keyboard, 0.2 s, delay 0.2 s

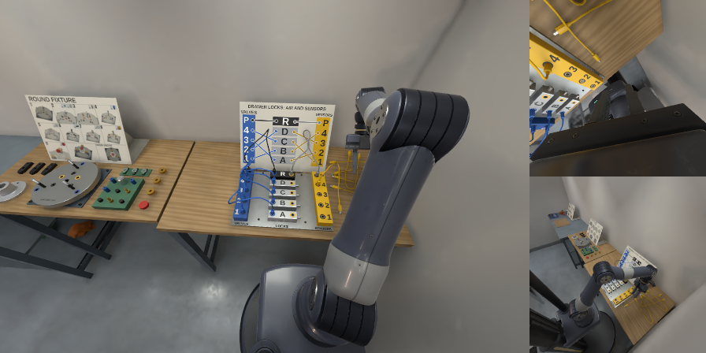R 328 466 404, 1 81 -59, 90 -27 -35, 30. Base. Camera 662, 0 78 63, 100 0 0

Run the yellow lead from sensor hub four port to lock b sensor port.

> a2 f37 s1 k2 j6
